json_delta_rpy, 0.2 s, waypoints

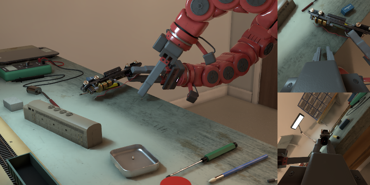R 492 -290 888, 98 -14 17, 7 -51 -86, 19. L 526 -199 877, 40 -40 -82, -70 -71 0, 16. Camera 991 447 1140, -54 -78 -32, -82 58 -3

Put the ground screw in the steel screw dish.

{"right": {"position": {"x": -0.1, "y": 0.1, "z": 1.0}, "rotation": {"roll": 0.0, "pitch": -0.5, "yaw": 0.0}, "grip": 0.00}, "left": {"position": {"x": 3.0, "y": -4.1, "z": -9.7}, "rotation": {"roll": 0.0, "pitch": -0.1, "yaw": 0.0}}}
